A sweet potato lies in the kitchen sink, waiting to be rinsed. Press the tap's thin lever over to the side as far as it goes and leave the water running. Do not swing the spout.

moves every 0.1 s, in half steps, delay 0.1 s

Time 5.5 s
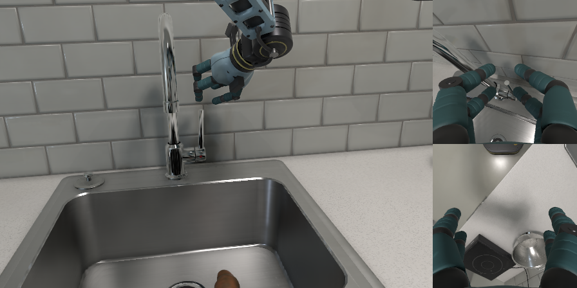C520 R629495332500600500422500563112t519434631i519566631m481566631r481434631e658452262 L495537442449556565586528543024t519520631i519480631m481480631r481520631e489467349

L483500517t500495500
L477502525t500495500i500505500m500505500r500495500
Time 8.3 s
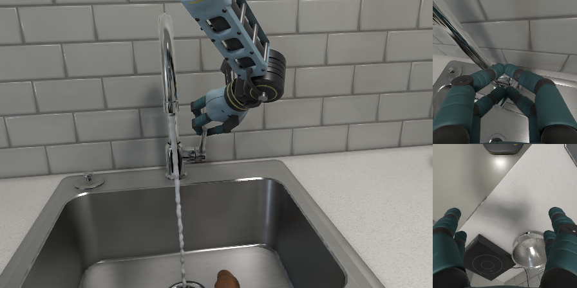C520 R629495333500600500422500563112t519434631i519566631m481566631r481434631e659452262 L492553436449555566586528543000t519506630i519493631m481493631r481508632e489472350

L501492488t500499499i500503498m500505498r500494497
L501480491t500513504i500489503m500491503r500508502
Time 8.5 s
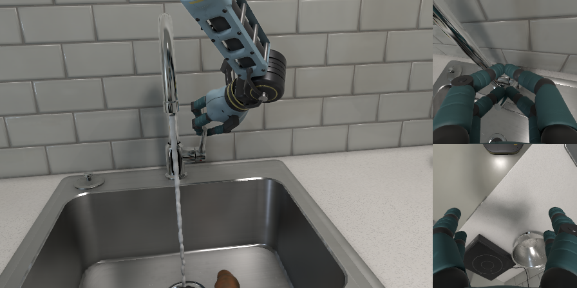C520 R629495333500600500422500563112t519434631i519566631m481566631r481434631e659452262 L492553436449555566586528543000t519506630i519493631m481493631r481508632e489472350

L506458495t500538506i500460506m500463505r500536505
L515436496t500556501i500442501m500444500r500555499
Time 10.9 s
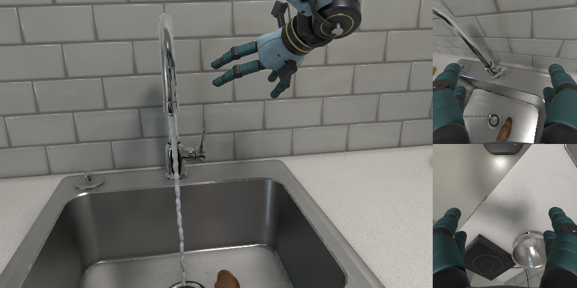C520 R629495332500600500422500563112t519434631i519566631m481566631r481434631e658452262 L515528424449556565586528543112t519566632i519434631m481434631r481566631e489460347

hold
hold
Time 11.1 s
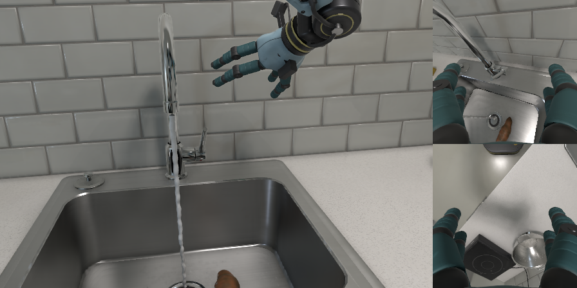C520 R629495332500600500422500563112t519434631i519566631m481566631r481434631e658452262 L515528424449556565586528543112t519566632i519434631m481434631r481566631e489460347

hold
hold
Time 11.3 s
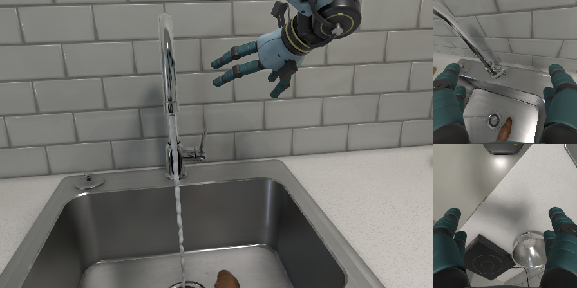C520 R629495332500600500422500563112t519434631i519566631m481566631r481434631e658452262 L515528424449556565586528543112t519566632i519434631m481434631r481566631e489460347

hold
hold
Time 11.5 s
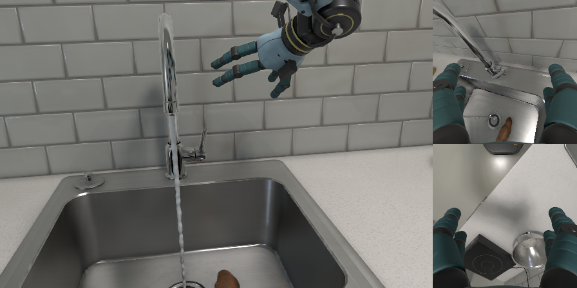C520 R629495332500600500422500563112t519434631i519566631m481566631r481434631e658452262 L515528424449556565586528543112t519566632i519434631m481434631r481566631e489460347

done
